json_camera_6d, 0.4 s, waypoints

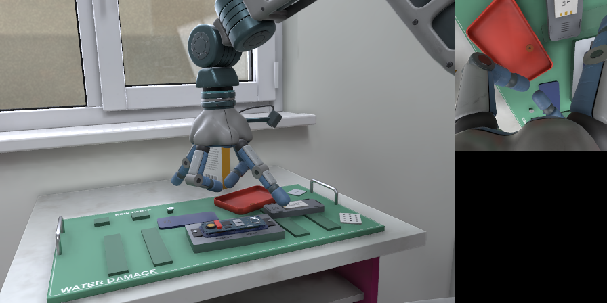R -7 81 667, 5 98 17, -64 17 -75, 14, tips 0 -16 128, 124 0 139, 0 17 127, -124 0 139. Camera 246, -3 -98 -20
{"arm": {"position": [-0.007, 0.081, 0.667], "rotation": [0.764, 0.071, -0.642, -0.643, 0.166, -0.747], "gripper": 0.014, "thumb": [0.000, -0.016, 0.128], "index": [0.124, 0.000, 0.139], "middle": [0.000, 0.017, 0.127], "ring": [-0.124, 0.000, 0.139]}}

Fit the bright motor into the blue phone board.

{"arm": {"position": [-0.089, 0.093, 0.660], "rotation": [0.893, 0.027, -0.450, -0.447, 0.190, -0.874], "gripper": 0.013, "thumb": [0.000, -0.016, 0.128], "index": [0.123, 0.000, 0.139], "middle": [0.000, 0.017, 0.127], "ring": [-0.124, 0.000, 0.138]}}
